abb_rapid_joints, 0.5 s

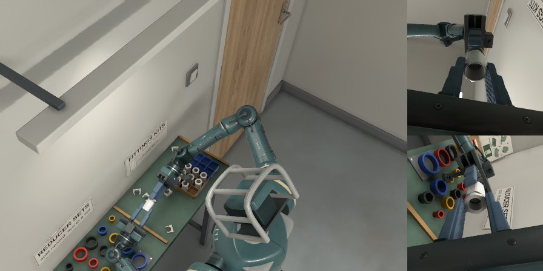R joints 110 41 -132 106 22 31 -21, 443 -19 218, 1 94 -33, 13 33 94, 30. L joints 16 11 -11 89 -60 75 -85, 444 32 200, 0 -94 33, 100 2 6, 29. Torso joints 475. Base. Camera -111 683 1764, 29 -55 -78, -83 -55 8
T_ROB_R: MoveAbsJ [109.6,41.1,-131.8,106.0,21.8,31.0,-21.0], vmax, fine, tool0;
T_ROB_R: g_MoveTo 30.1;
T_ROB_L: MoveAbsJ [16.1,10.5,-11.3,89.5,-59.7,75.4,-84.7], vmax, fine, tool0;
T_ROB_L: g_MoveTo 29.1;
Set_torso [475.1];
Set_base [0.0,0.0,0.0];

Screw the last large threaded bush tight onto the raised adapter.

T_ROB_R: MoveAbsJ [110.4,40.2,-132.7,105.7,22.6,31.5,18.3], vmax, fine, tool0;
T_ROB_R: g_MoveTo 25.0;
T_ROB_L: MoveAbsJ [15.2,3.8,-4.4,89.1,-67.0,81.7,-144.6], vmax, fine, tool0;
T_ROB_L: g_MoveTo 24.6;
Set_torso [476.2];
Set_base [-0.2,-0.1,0.0];
